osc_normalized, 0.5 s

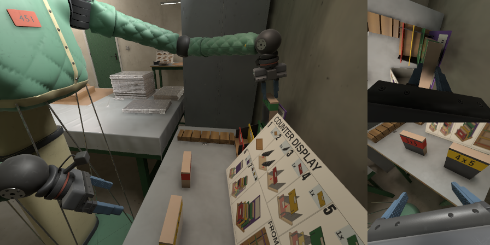R 415 -205 107, 54 45 -71, 72 -68 12, 110. L 903 253 273, 21 0 -98, 98 1 21, 31. Base. Camera 696 -494 500, -20 88 -44, 98 20 -4

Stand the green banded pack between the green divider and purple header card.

[0.000, 0.000, 0.000, 0.000, 0.000, 0.000, -1.00, 0.028, -0.004, -0.320, -0.003, 0.031, -0.001, 0.52, 0.000, 0.000, 0.000]
